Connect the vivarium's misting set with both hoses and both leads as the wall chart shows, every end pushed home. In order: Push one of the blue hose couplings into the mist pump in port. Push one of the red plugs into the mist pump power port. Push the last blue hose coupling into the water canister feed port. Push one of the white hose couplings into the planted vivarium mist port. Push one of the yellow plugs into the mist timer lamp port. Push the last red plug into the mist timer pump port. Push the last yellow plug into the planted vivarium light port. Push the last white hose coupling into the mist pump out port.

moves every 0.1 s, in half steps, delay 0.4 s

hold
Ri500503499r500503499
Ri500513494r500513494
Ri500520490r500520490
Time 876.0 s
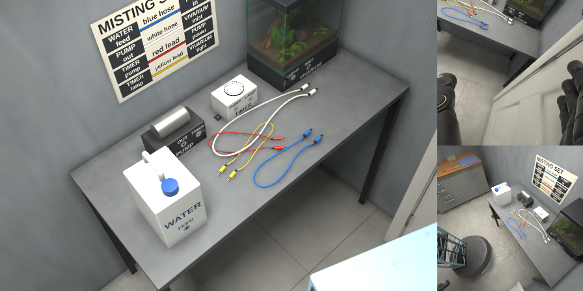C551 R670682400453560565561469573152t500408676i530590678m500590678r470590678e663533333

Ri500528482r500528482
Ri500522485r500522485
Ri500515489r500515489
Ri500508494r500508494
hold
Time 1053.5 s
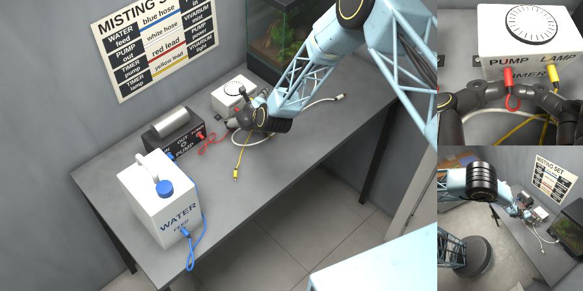C551 R500773495466564569587493549011t500481658i530619662m500515659r470612666e567623423

R507440459496460497500t500501500r500503497
R504450462496450499500
R500464465496448499500e609484501
R499474471496448497500e612504499
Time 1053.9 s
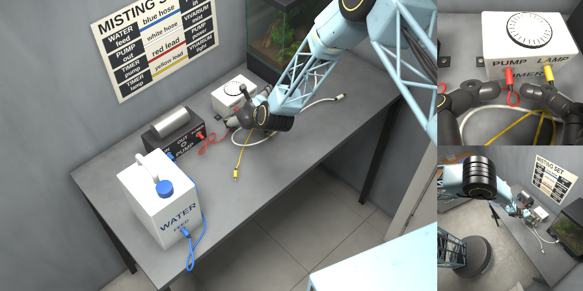C551 R500767492466564568586492550025t500475658i530624657m500523660r470623658e568617423

R497482473496452497500
R498486477498456500500r500503497
R499490480498460500500
R501492484498464500500
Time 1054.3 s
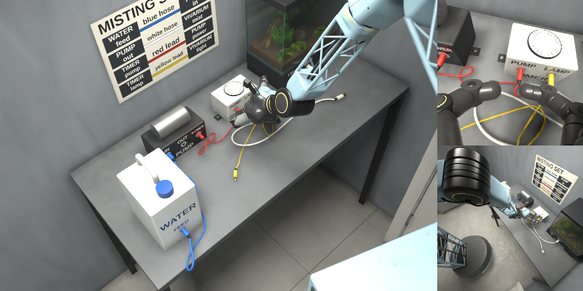C551 R500755483445567550562492578023t500476658i530624657m500522660r470623659e591607423

R498494486498468500500
R500494488498468498500e614626465
R498494486498464498500e585626464
R496494479498458500500e556618467
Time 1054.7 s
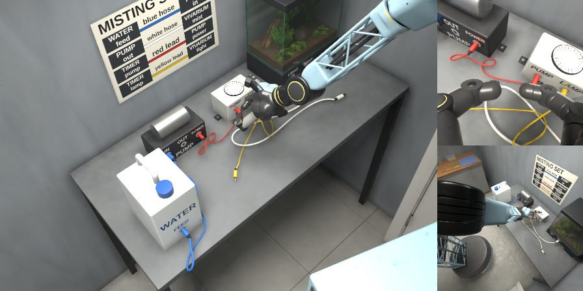C551 R499753478435568533538492592023t500476658i530624657m500522660r470623659e609614422

R494494475498452500500
R493496472500446498500
R491500470501442496500
R489502470499440496500
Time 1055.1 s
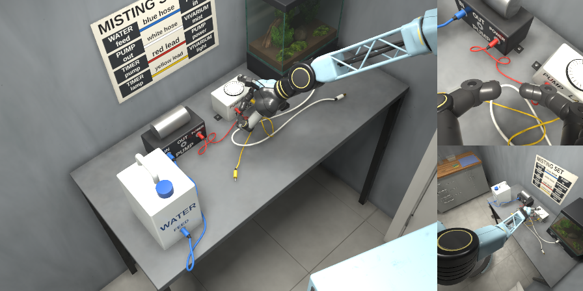C551 R499751474430570516514492599023t500476658i530624657m500522660r470623659e630637417

R489502470499440496500e436532515
R489504470501440496500e428522518
R489508468501440496500e420512519
R489510468501440494500e409502521
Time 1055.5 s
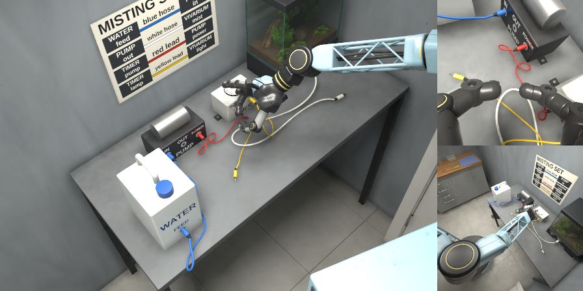C551 R498750468431571489475491596023t500476658i530624657m500522660r470623659e631653414

R488514465503440494500e405500520
R488518465503440494500e402500516
R490526466503442494500
R490538464503444496500
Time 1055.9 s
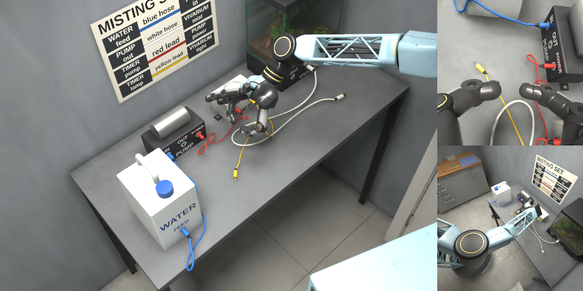C551 R496751461444573461436491576023t500476658i530624657m500522660r470623659e617658417

R489548468503454496500
R492556476503476496500
R496548487
R499526496e491518494
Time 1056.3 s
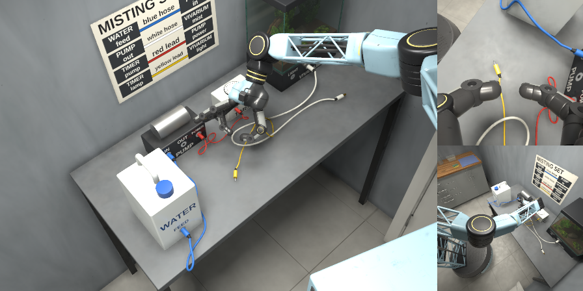C551 R495755452470575442407491537023t500476658i530624657m500522660r470623659e593660420

hold
R500500500
hold
hold
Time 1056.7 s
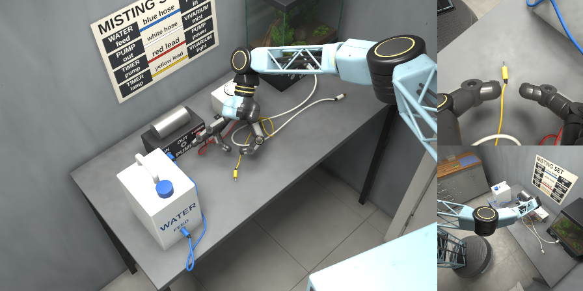C551 R494765448480576438403492522023t500476658i530624657m500522660r470623659e586663419

hold
R500498500
hold
hold
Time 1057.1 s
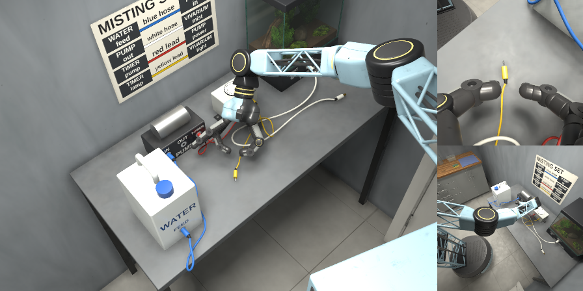C551 R494766447480576439403492522023t500476658i530624657m500522660r470623659e585664419

hold
R498514487
R496530475500498500500
R492542464500496500500
R490548462500496500500
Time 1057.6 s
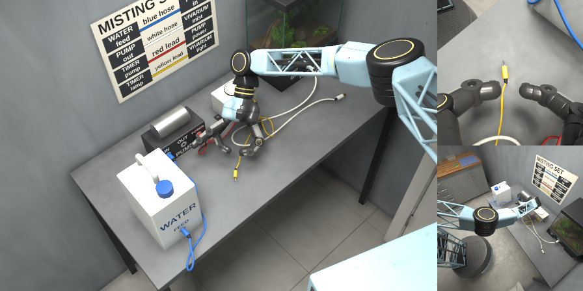C551 R494766448480576439403492522023t500476658i530624657m500522660r470623659e585664419

R495542471
R498532486
R499524496e488504498
R500522498e484500501
